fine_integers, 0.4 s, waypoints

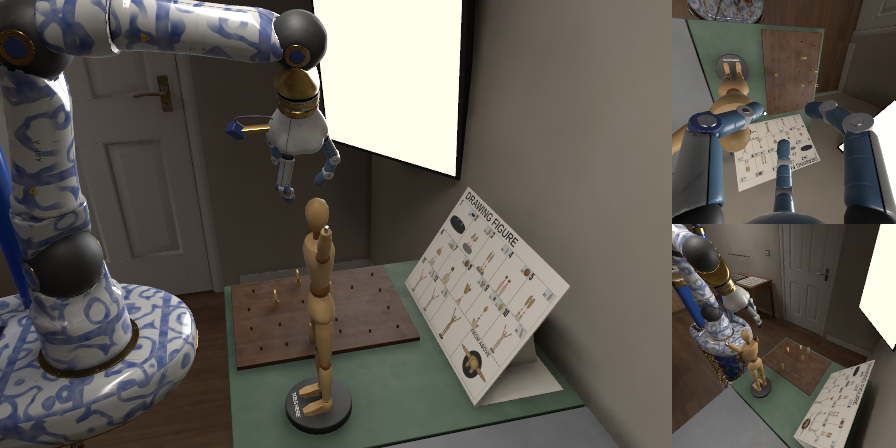R 433 16 466, 0 37 -93, 50 81 32, 55, tips 0 -36 146, 31 18 147, -31 18 147. Base. Camera 334 -773 828, 18 85 -49, 98 -21 -2
43345,1598,46587,-7702,-28957,-5494,5522,0,-3574,14647,3082,1785,14664,-3080,1762,14691,0,0,0

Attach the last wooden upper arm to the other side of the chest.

46126,12404,37635,-7835,-29489,-3804,5536,0,-3607,14644,3090,1783,14658,-3091,1760,14686,-1,-22,1
